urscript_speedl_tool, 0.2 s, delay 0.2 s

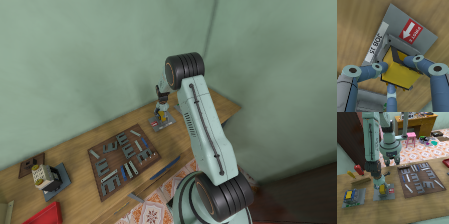R -46 668 589, -4 100 7, -52 -8 85, 37, tips 0 -18 144, 29 13 147, -28 13 147. Base. Camera 768, 0 73 68, 100 0 0

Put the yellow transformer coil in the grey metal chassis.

speedl(in_tool([0.001, -0.002, 0.016, 0.00, 0.00, 0.00]), a=5)
rq_move(215)
set_thumb([0.000, 0.000, 0.000])
set_index([-0.005, 0.000, -0.005])
set_middle([0.000, 0.000, 0.000])
set_base([0.000, 0.000, 0.00])
